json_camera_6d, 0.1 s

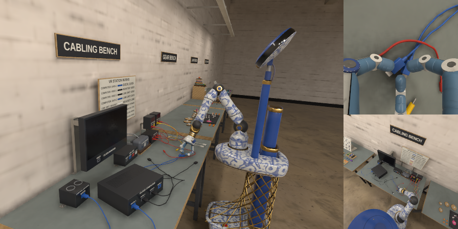R 88 303 1612, -44 88 -16, -88 -39 26, 22, tips 0 -20 132, 16 10 131, -16 9 131. Base. Camera 702, 6 -97 -24
{"arm": {"position": [0.088, 0.303, 1.612], "rotation": [-0.170, -0.253, -0.952, -0.882, -0.391, 0.261], "gripper": 0.022, "thumb": [0.000, -0.020, 0.132], "index": [0.016, 0.010, 0.131], "middle": [-0.016, 0.009, 0.131]}, "base": [0.000, 0.000, 0.000]}

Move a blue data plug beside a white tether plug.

{"arm": {"position": [0.086, 0.312, 1.613], "rotation": [-0.171, -0.257, -0.951, -0.875, -0.403, 0.267], "gripper": 0.025, "thumb": [0.000, -0.021, 0.133], "index": [0.018, 0.011, 0.132], "middle": [-0.018, 0.010, 0.132]}, "base": [0.000, 0.000, 0.000]}
